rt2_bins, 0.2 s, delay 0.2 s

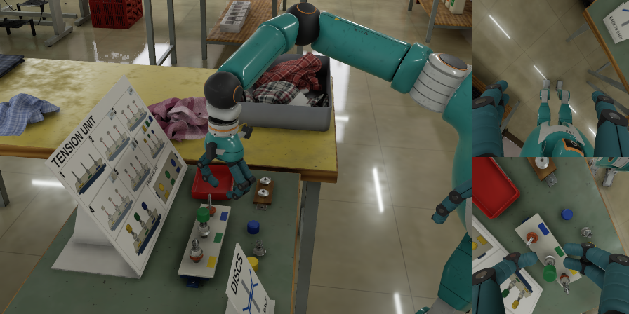R 501 -444 117, 0 0 -100, -20 98 0, 35, tips 0 -27 129, 12 26 131, -12 26 131. L 435 63 284, 0 0 -100, 0 -100 0, 126, tips 0 75 145, 12 -74 147, -12 -74 147. Camera 1033 243 734, -54 -66 -52, -77 63 0

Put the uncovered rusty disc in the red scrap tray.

0 129 125 99 128 128 128 184 128 128 128 128 128 128 128 128 128 128 128 128 128 128 128 0 128 128 128 128 128 128 128 128 128
